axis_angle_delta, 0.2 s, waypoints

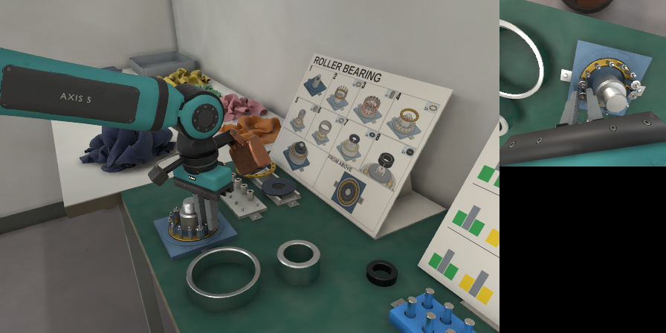R 641 -197 43, 0 0 -100, 1 100 0, 15. Camera 194 -679 486, 69 57 -45, 61 -79 -6

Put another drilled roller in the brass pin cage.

position: 0.0 0.0 -0.3; gripper: 0.9
